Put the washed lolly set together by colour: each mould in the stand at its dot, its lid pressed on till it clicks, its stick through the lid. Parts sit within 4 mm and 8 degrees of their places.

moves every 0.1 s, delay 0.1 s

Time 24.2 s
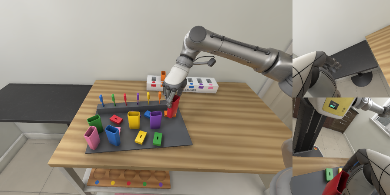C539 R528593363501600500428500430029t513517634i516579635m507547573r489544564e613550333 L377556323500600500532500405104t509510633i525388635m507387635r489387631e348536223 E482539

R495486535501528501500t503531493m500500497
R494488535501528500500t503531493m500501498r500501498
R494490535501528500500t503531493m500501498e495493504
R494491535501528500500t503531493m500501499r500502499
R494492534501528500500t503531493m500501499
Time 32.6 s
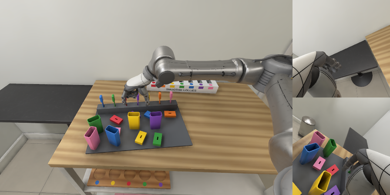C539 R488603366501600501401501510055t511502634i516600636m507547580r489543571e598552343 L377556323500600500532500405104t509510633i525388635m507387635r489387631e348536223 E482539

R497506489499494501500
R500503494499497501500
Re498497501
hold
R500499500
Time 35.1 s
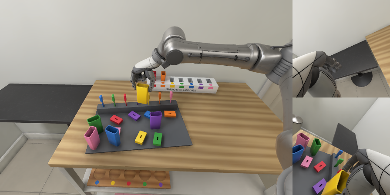C539 R497588379500600500405500532029t513519634i517581635m507547571r489545563e604542340 L377556323500600500532500405104t509510633i525388635m507387635r489387631e348536223 E482539

R526491540501522500500t503529493r500501499
R526494540501521499500t503529493m500501499r500501499
R527496541501521499500t503529493
R526498541501522500500t503529493
R526500540501522500500t503529493
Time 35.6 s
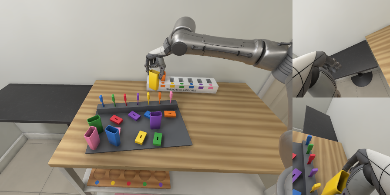C539 R511584400500600499425501566029t513519634i517581635m507548568r489546560e606541338 L377556323500600500532500405104t509510633i525388635m507387635r489387631e348536223 E482539

R526502540501522499500t503529493
R526503540501522499500t503529493e489501507
R526505540501521500500t503529493
R526506540501521500500t503529493
R526509540501522499500t503529493
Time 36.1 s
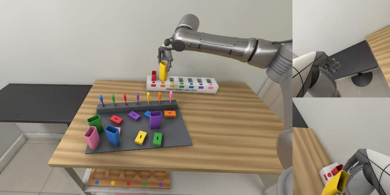C539 R525584423500600499457501590029t513519634i517581635m507548568r489546560e603542340 L377556323500600500532500405104t509510633i525388635m507387635r489387631e348536223 E482539

R526511540501522499500t503529493
R524515538501521499500t504529493
R523518536501519499500t504529493
R519521529502516499500t504529493
R514522521502512499500t504529493
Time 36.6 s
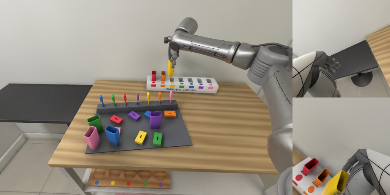C539 R538591444500600499494501600029t513519634i517581635m507548568r489546560e592547346 L377556323500600500532500405104t509510633i525388635m507387635r489387631e348536222 E482539

R508519512501507499500t504529493
R504514505t504529493
R501508500t504529493
R500502498501501500500t504529493
Rt504529493
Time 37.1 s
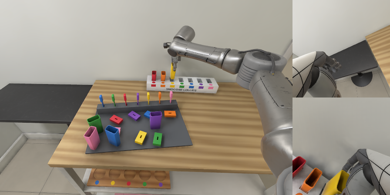C539 R542600450500600500506500600029t513519634i517581635m507548568r489546560e588552348 L377556322500600500532500405104t509510633i525388635m507387635r489387631e348536222 E482539

R500499499t504529493
R500500499
R501502499500501499500
R501505499499503499500
R501506499e492502504
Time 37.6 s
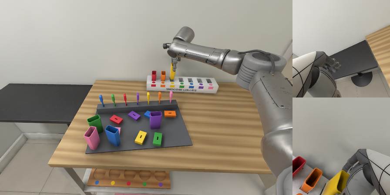C539 R542600450501600500508500600029t513519634i517581635m507548568r489546560e588552348 L377556322500600500532500405104t509510633i525388635m507387635r489387631e348536222 E482539

R501507499e495502502
R501507499e496502502
R500508499e495505502
R500504499
hold
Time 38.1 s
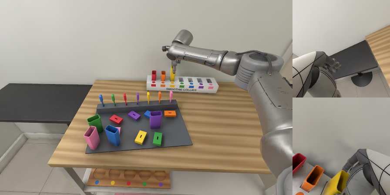C539 R542604451501600499510501600029t513519634i517581635m507548568r489546560e586553348 L377556322500600500532500405104t509510633i525388635m507387635r489387631e348536222 E482539

hold
hold
R500507499
R501515499
R501521499
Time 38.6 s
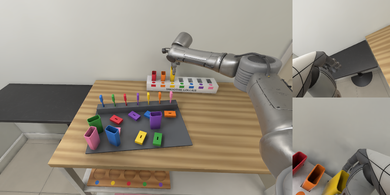C539 R542607451501600499510501600029t513519634i517581635m507548568r489546560e586554348 L377556322500600500532500405104t509510633i525388635m507387635r489387631e348536222 E482539

R501520499
R500515498
R501509498
hold
R500501499
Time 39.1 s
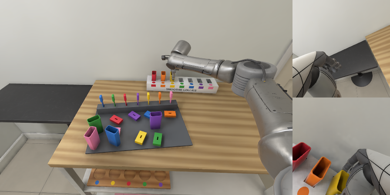C539 R542616450501600499510501600029t513519634i517581635m507548568r489546560e586559348 L377556322500600500532500405104t509510633i525388635m507387635r489387631e348536222 E482539

hold
hold
R500500499t504523495i501478495
R501499499t501508499i500492499
Rt500499500i501500500
R501498499i501501500
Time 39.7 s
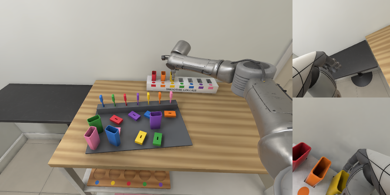C539 R542615451501600499509501600030t513519634i516581635m507548568r489546560e586559348 L377556323500600500532500405104t509510633i525388635m507387635r489387631e348536222 E482539

hold
R500497499t500499500i500501500
Rt499498500i500502500
R500495499t499494500i500507500m500499504r500499503
R501489498t499492500i500509500m500499507r500498506
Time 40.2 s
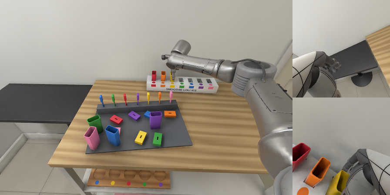C539 R542615450501600499510501600034t513516634i517584635m507548568r489546560e586559348 L377556322500600500532500405104t509510633i525388635m507387635r489387631e348536222 E482539

R500482498t498491500i499511500m500498508r500498508
R496477494500498500500t498491500i499510500m500500507r500498507
R490476489500493500500t499493500m500500505r500499505
R480479479500487500500i500504500m500501503e510488496
R472484470500481500500e514488494
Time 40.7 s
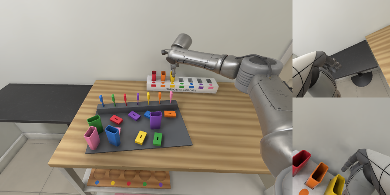C539 R540606448501600500505500600053t511503634i516599636m507547578r489543570e588555347 L377556322500600500532500405104t509510633i525388635m507387635r489387631e348536222 E482539

R467488465499478500500r500500501
R466491465499477501500
R464494465499476501500
R464496464499476500500
R464497464499476500500
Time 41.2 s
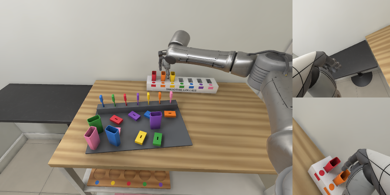C539 R523600432501600500467500594055t511502634i516600636m507547580r489543571e595550345 L377556323500600500532500405104t509510633i525388635m507387635r489387631e348536222 E482539

R465497464499476501500e499497501 Le500501503
R465498464499476501500e498497501
R465498464499476501500e494499503
R465499464499476501500e491500504
R465499464499476500500
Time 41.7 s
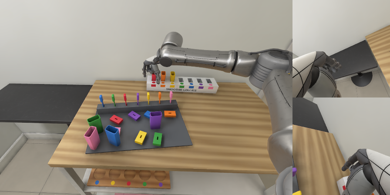C539 R504599413501600501430501571055t511502634i516600636m507547580r489543571e595549345 L377556323500600500532500405104t509510633i525388635m507387635r489387631e348536222 E482539

R464500464499476500500
R464499464499476501500
R464500464499476501500
R464500464500476501500
R465501465500477501500
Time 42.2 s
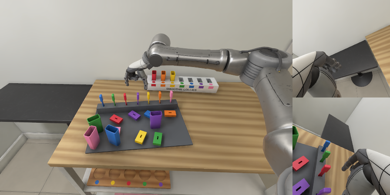C539 R485599394501600500406501534055t511502634i516600636m507547580r489543571e588549348 L377555323500600500532500405104t509510633i525388635m507387635r489387631e348536223 E482539

R466501465499477500500e473503509
R465502465499476500500e469504509
R465502464499476500500e468506508
R466503464499477500500e466508507
R466503465500477500500e464508506
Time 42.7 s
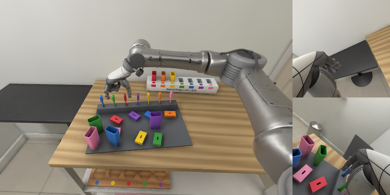C539 R466601375501600501400501491055t511502634i516600636m507547580r489543571e574552352 L377556323500600500532500405104t509510633i525388635m507387635r489387631e348536222 E482539

R466504465500477501500e461508505
R467505466499478501500e460509503
R472504471499481500500e461506502
R478505476500484500500
R485506483500489500500
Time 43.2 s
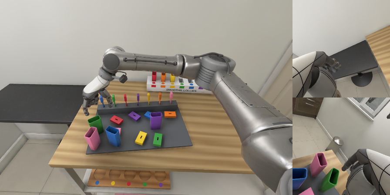C539 R449603358501600500412501452055t511502634i516600636m507547580r489543571e555555354 L377556323500600500532500405104t509510633i525388635m507387635r489387631e348536222 E482539

R492504491500494501500
R498503495
hold
R501499499500500500500
R501499500
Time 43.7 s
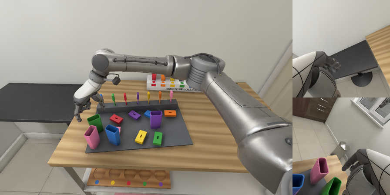C539 R444604353500600500418500443055t511502634i516600636m507547580r489543571e549556354 L377555323500600500532500405104t509510633i525388635m507387635r489387631e348536223 E482539

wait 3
R502499500
hold
R502499499
R502499499
hold
hold
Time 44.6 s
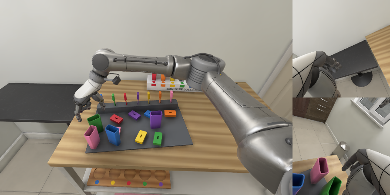C539 R444604353500600500418500443055t511502634i516600636m507547580r489543571e549556354 L377555323500600500532500405104t509510633i525388635m507387635r489387631e348536223 E482539

R501507499t500502500i500497500
R502515499t501506500i500494500
R502520500t502509500i500491500
R502520500t502510500i500490500
R501516499t502510500i500489500
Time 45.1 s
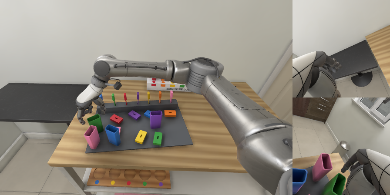C539 R444611353500600500418500443045t512509634i516593636m507547580r489543571e549559354 L377555323500600500532500405104t509510633i525388635m507387635r489387631e348536223 E482539

R501510499t502510500i500489500
Rt502509500i500489500
R501499499t501508500i500489500
R501491499t500502500i501494499
R502482499t500513497i502484496m500500497r500500497
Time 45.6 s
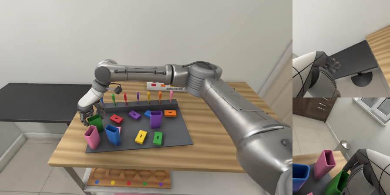C539 R444615353500600500418500443031t513517635i516582636m507547580r489543571e549562353 L377555323500600500532500405104t509510633i525388635m507387635r489387631e348536223 E482539

R503468500t501525494i503475493
R506458503500502500500t502529493i503474493m500500496r500500497e502476502
R515456511500508500500t502531493i503472492m500500497r500500497e516472502
R525460519499514500500t502530493m500500497r500500497
R533468525499518500500t502530493m500500497r500500497
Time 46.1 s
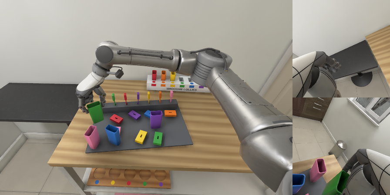C539 R449596356500600501414500449029t513517634i516579635m507547575r489543567e553552354 L377555323500600500532500405104t509510633i525388635m507387635r489387631e349535223 E482539

R536474529500519500500t503531493m500500497r500501497
R537480530500520500500t502530493m500500497r500501497
R537483529500521500500t502531493m500500497r500501497
R537486530500521500500t502531493m500500497e534486492
R538488530500521500500t502531493m500501497r500501498e532487491
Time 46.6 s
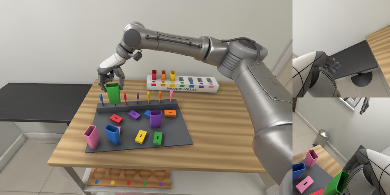C539 R467584372500600500401500484029t513517634i516579635m507547570r489544562e572544352 L377554323500600500532500405104t509510633i525388635m507387635r489387631e348536223 E482539

R538489531501521500500t502531493
R539491531501521500500t502531493r500502499
R539492530500521500500t502531493
R539494530500521500500t502530493
R538495530500521499500t502530493
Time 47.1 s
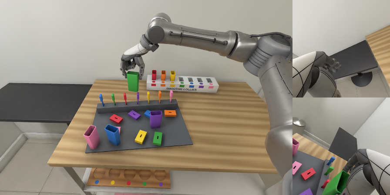C539 R487580389500600500403500523030t513517634i516579635m507548568r489546560e589539347 L377555323500600500532500405104t509510633i525388635m507387635r489387631e348536223 E482539

R538496531500521499500t502531493
R538496531501522500500t502531493e515494492
R539497531501522500500t502531493
R539498530501521500500t502530492
R538500530501521499500t502530492
